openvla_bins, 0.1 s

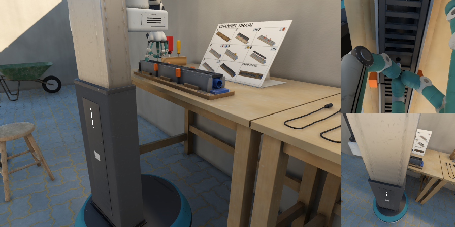R -74 -320 1286, 1 94 34, 95 9 -29, 5, tips 0 -9 133, 89 -29 145, 7 9 133, -6 9 133, -89 -29 145. Base. Camera 1100, -1 -94 -34

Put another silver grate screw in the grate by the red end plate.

128 128 128 128 128 128 0 128 128 128 128 128 128 127 128 128 129 128 128 128 128 128 128 128 128
